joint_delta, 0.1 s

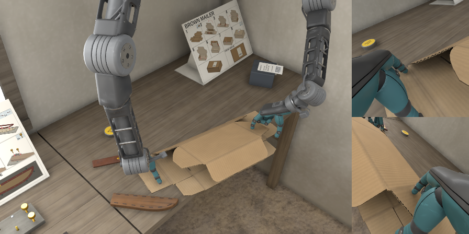R joints -10 34 -122 78 -76 -68 122, -169 -134 89, 0 9 -100, 79 62 6, 52, tips 15 3 125, 14 95 125, 6 43 75, -10 40 66. L joints -41 33 -42 53 27 42 20, -81 288 12, -4 -36 -93, -99 12 0, 74, tips 15 14 122, 15 -106 123, 6 -43 74, -10 -40 66. Torso joints 693. Base. Camera -852 626 966, 67 -37 -65, -48 -88 1

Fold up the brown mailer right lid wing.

R500489491484513497503497t501500500i502492501m500500500r500500500 L517482493462495513505485t492491502i497513503m500500500r499500500 T499 B500500500
